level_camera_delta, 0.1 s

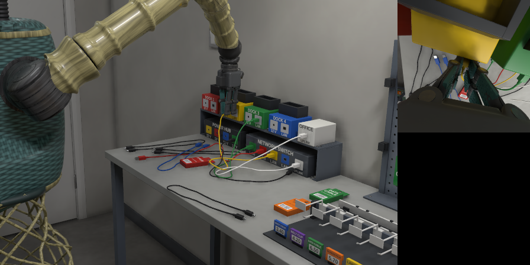R 113 455 1924, -1 100 -1, 56 0 -83, 14. Base. Camera 1413, 0 27 96, 100 0 0

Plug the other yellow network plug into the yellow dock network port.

R505501503501500499486 B500500500
